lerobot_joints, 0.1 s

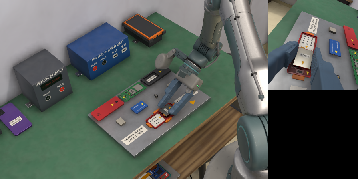R joints 43 62 97 50 67 15, 480 -177 41, 18 80 -57, 98 -17 7, 34. Torso joints 262. Camera -180 618 1173, 50 -50 -71, -77 -64 -9
{"j1.pos": 42.8, "j2.pos": 62.4, "j3.pos": 96.6, "j4.pos": 50.2, "j5.pos": 67.0, "j6.pos": 14.7, "grip.pos": 37, "t1.pos": 262.3}

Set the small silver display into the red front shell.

{"j1.pos": 42.8, "j2.pos": 62.5, "j3.pos": 96.6, "j4.pos": 50.2, "j5.pos": 67.0, "j6.pos": 14.8, "grip.pos": 54, "t1.pos": 262.3}
